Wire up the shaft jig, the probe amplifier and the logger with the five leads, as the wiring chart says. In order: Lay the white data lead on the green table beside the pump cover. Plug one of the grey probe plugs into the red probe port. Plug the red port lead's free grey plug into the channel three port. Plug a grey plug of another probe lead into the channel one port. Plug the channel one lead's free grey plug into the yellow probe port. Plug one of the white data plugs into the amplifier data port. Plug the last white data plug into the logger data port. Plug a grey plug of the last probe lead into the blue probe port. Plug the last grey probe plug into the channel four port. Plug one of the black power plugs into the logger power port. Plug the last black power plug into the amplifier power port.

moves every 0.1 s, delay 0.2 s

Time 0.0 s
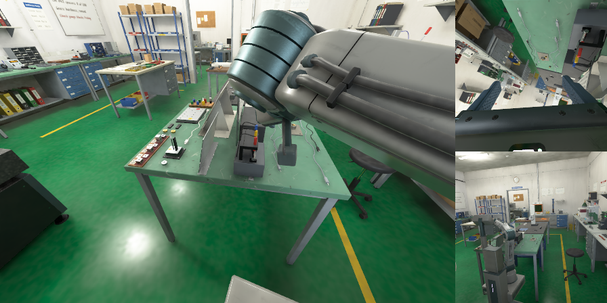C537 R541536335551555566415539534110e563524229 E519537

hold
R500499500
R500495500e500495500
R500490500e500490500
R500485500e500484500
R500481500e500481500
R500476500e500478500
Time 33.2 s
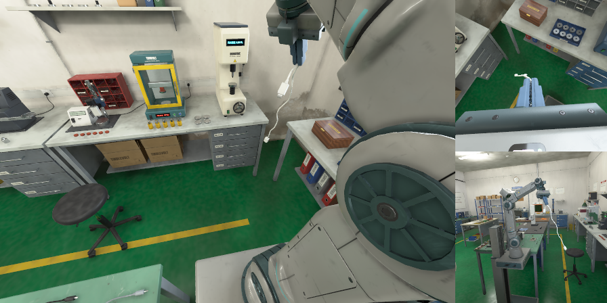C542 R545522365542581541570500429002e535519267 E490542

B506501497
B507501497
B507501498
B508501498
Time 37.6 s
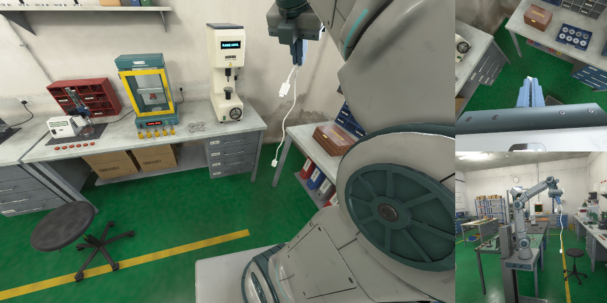C542 R545522365542581542571500429002e535519267 E490542

B505501499
B506501498
B506501498
B506501498
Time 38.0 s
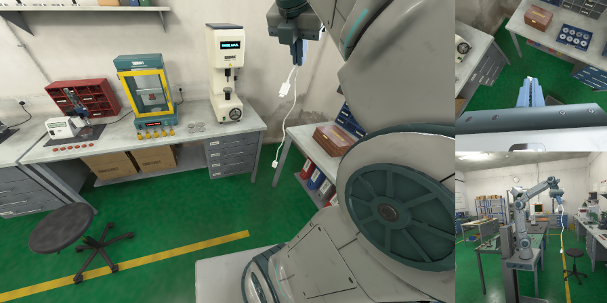C542 R545522365542581542571500429002e535519267 E490542

B505501498
B506501499
B506501499
B506501499
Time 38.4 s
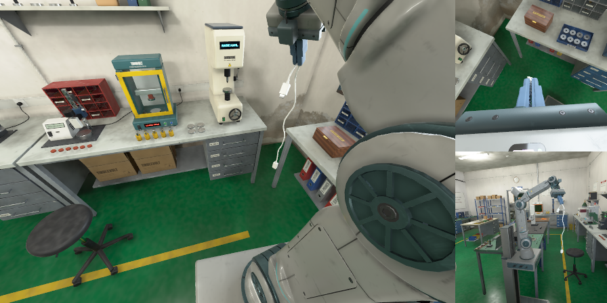C542 R545522365542581542571500429002e535519267 E490542

B506501498
B506501498
B506501498
B505501498
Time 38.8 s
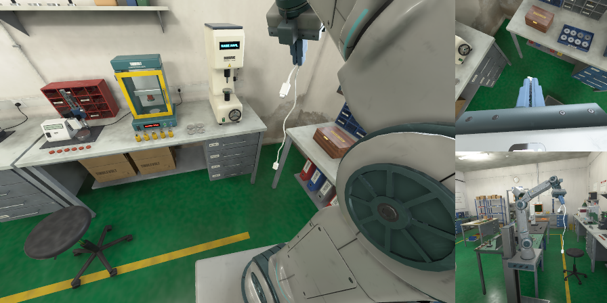C542 R545522365542581542571500429002e535519267 E490542

B505501499
B505501499
B505501499
B505501499
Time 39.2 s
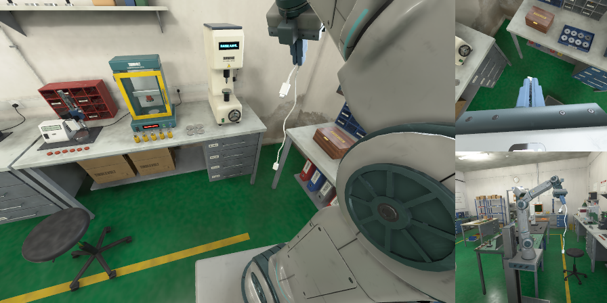C542 R545522365542581542571500429002e535519267 E490542

B505501499
B504501499
B504501499
B504501499
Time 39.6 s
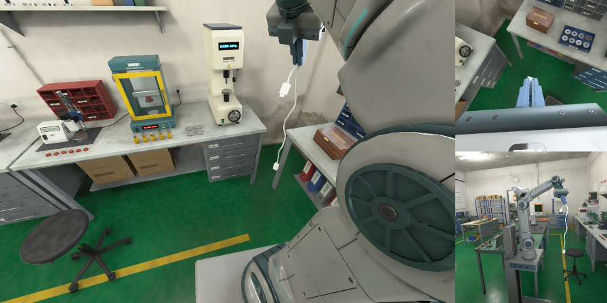C542 R545522365542581542571500429002e535519267 E490542

B504501500
hold
B502501500
B502501500
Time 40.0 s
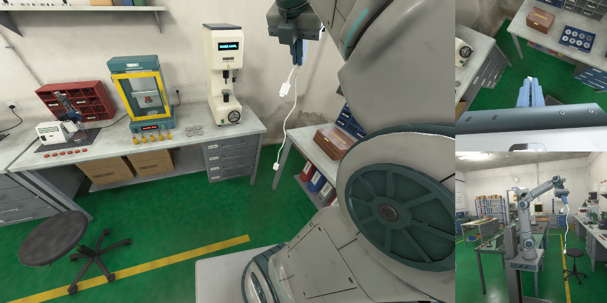C542 R545522365542581542571500429002e535519267 E490542

B502501500
B502501500
hold
hold
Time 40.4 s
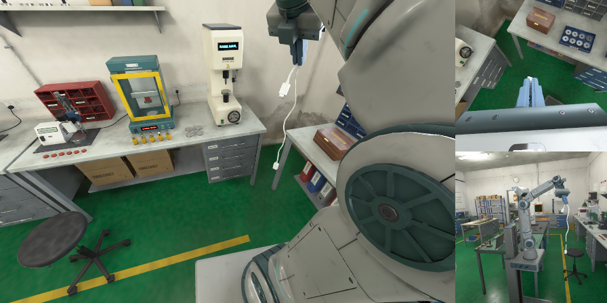C542 R545522365542581542571500429002e535519267 E490542

hold
B505501500
B516501498
B531501493
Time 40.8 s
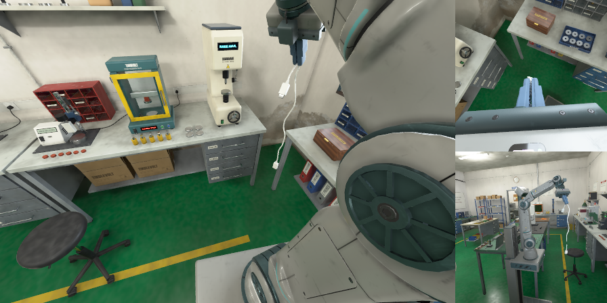C542 R545522365542581542571500429002e535519267 E490542

B544500483
B554499476
B561498474
B566498475
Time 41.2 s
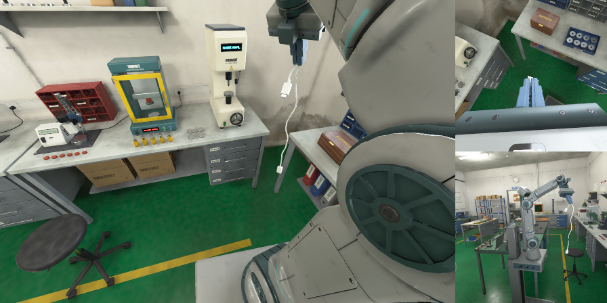C542 R545521365542581542571500429002e535519270 E490542

B568497476
B566497478
B561497480
B553497485
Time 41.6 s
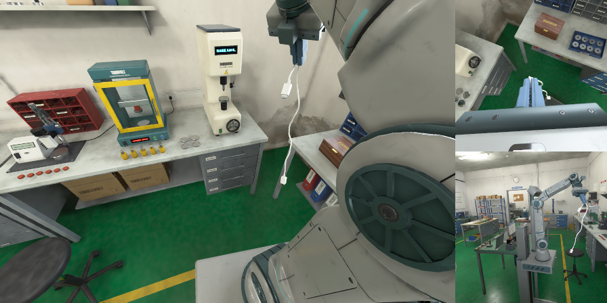C542 R545522365542581542571500429002e535519267 E490542

B542497489
B529498493
B514498499
B505498503
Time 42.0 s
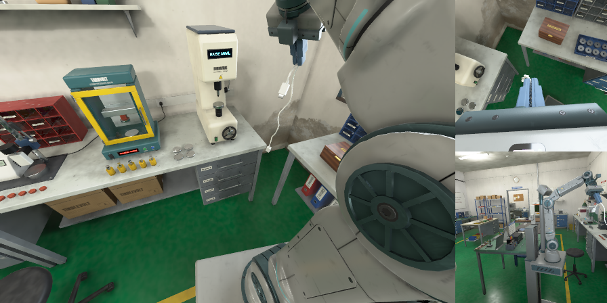C542 R545522365542581541570500429002e535519266 E490542

B502498506
B504498510
B507498515
B511498519
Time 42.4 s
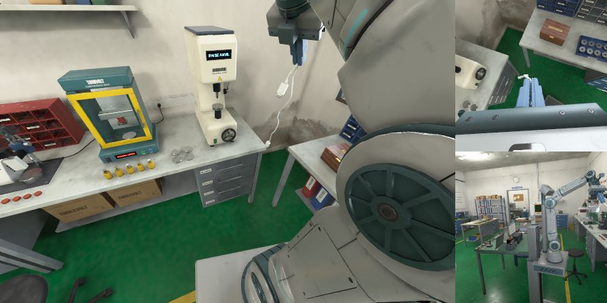C542 R545522365542581542570500429002e535519267 E490542

B514498524
B516498529
R499500501 B518499534
B520499538
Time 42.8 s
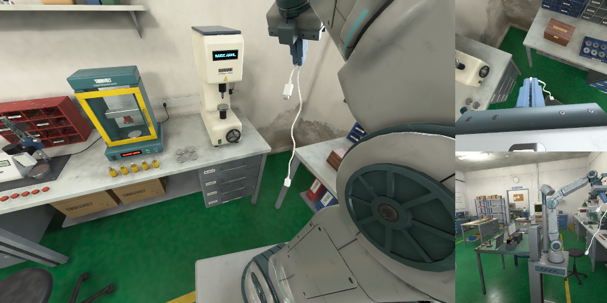C542 R545522365542581542571500429002e535519267 E490542

B523499543
B525499548
B528500554
B530500561
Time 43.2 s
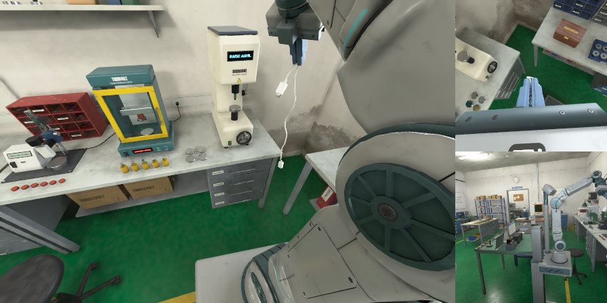C542 R545522365542581542571500429002e535519267 E490542

R499500500 B532501565
B534502569
B536502573
B539503575
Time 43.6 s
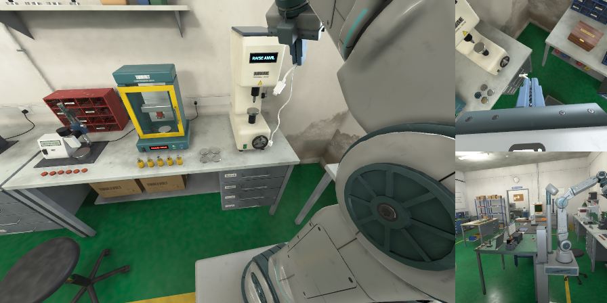C542 R545522365542581542571500429002e535519267 E490542

B541503577
B543504580
B544504581
B546505584
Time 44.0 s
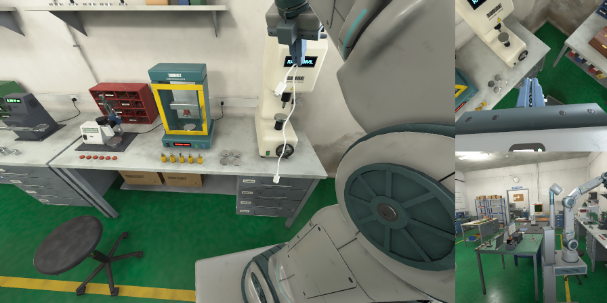C542 R545522365542581542571500429002e535519267 E490542

B547505584
B549506585
B550506585
B552506587
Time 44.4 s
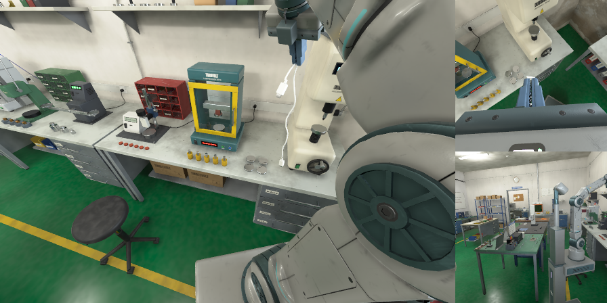C542 R545522365542581542571500429002e535519267 E490542

B553506586
B554506586
B555506587
B556506588
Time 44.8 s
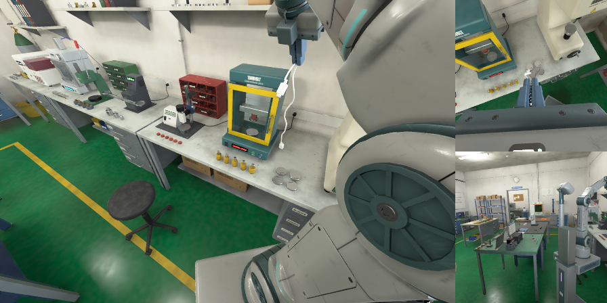C542 R545522365542581542571500429002e535519267 E490542

B556506589
B556506589
B557507590
B558507590
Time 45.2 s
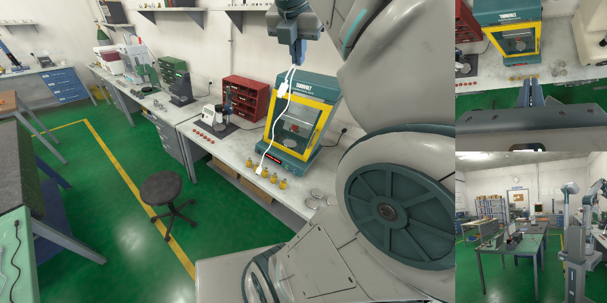C542 R545522365542581542571500429002e535519267 E490542

B558507591
B558506589
B558506590
B558506590
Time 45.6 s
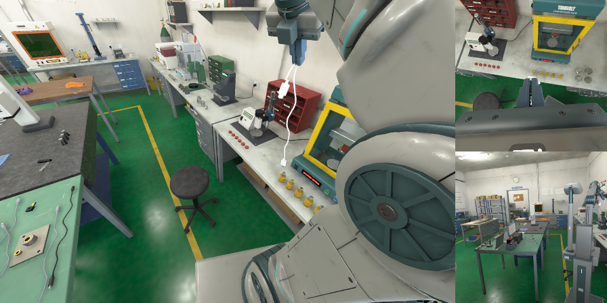C542 R545522365542581542571500429002e535519267 E490542

B557506591
B557506590
B556506588
B556506586
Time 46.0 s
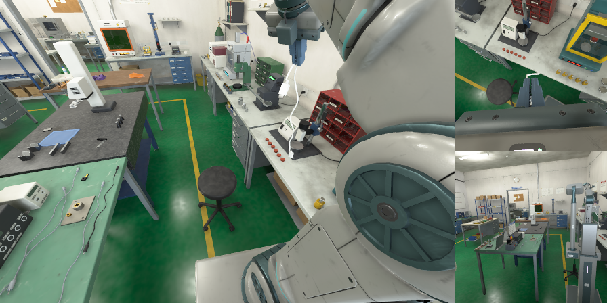C542 R545522365542581542571500429002e535519267 E490542

B555506585
B555505583
B554505581
B553505580
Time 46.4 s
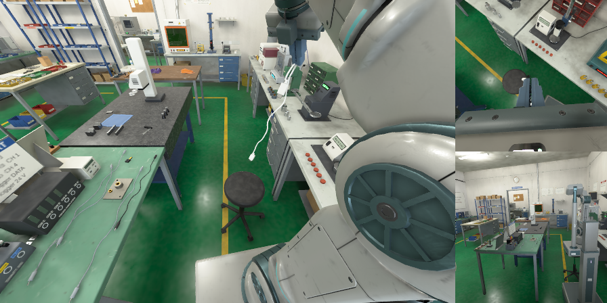C542 R545522365542581542571500429002e535519267 E490542

B552505580
B551504578
B550504575
B548504574
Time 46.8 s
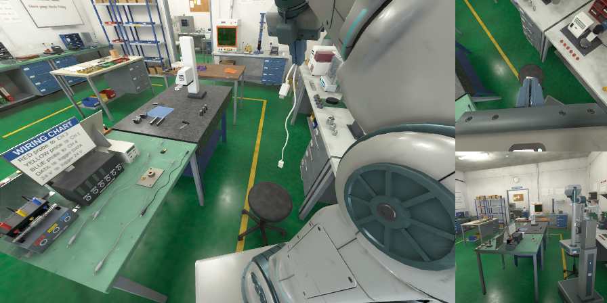C542 R545522365542581542571500429002e535519267 E490542

B547504572
B545503569
B544503566
B542503564
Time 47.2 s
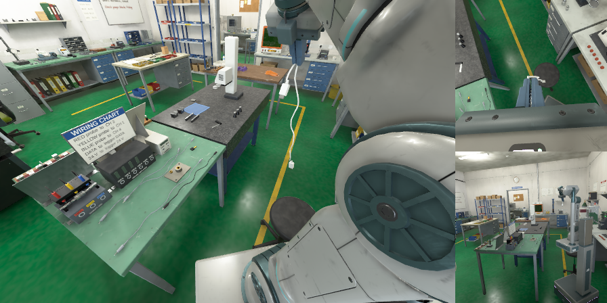C542 R545522365542581541571500429002e534519269 E490542

B541503561
B538502557
B536502554
B534502551
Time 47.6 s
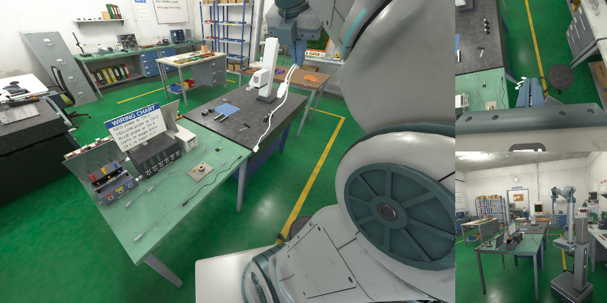C542 R545522365542581542571500429002e535519267 E490542

B533502549
B531501544
B528501541
B526501537
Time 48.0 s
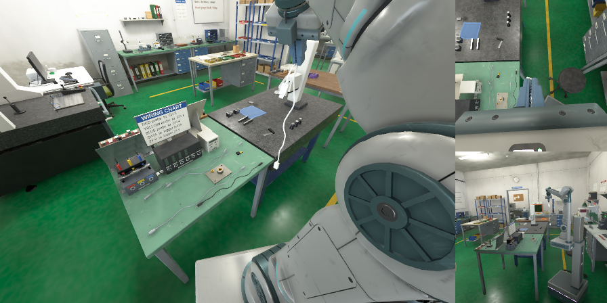C542 R545522365542581542571500429002e535519269 E490542

B524501536
B522500531
R501500500 B519500528
B516500525
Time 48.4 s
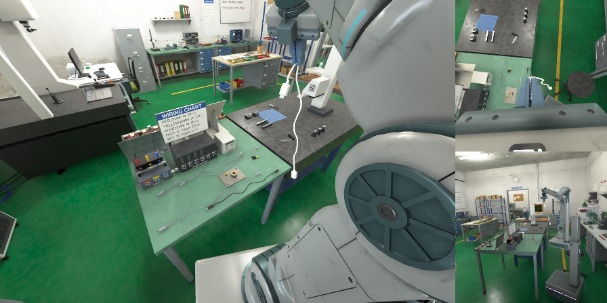C542 R545522365542581542570500429002e535519267 E490542

B514500524
B512500520
B509500516
R501500500 B506500512
